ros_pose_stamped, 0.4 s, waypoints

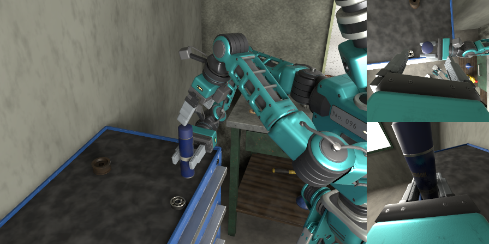R 467 -218 95, 77 61 -18, 62 -78 0, 44. L 436 -197 259, 23 -41 -88, -88 -48 0, 94. Camera 760 530 698, -32 -80 -51, -92 39 -4
right_pose: {position: {x: 0.4669, y: -0.2184, z: 0.0952}, orientation: {x: -0.726, y: -0.253, z: -0.605, w: 0.210}}
right_gripper: {position: 0.0443}
left_pose: {position: {x: 0.4361, y: -0.1969, z: 0.2595}, orientation: {x: 0.835, y: -0.495, z: 0.209, w: 0.124}}
left_gripper: {position: 0.0940}

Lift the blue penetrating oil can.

right_pose: {position: {x: 0.4662, y: -0.2151, z: 0.0957}, orientation: {x: -0.725, y: -0.254, z: -0.604, w: 0.211}}
right_gripper: {position: 0.0330}
left_pose: {position: {x: 0.4364, y: -0.1977, z: 0.2589}, orientation: {x: 0.834, y: -0.494, z: 0.211, w: 0.125}}
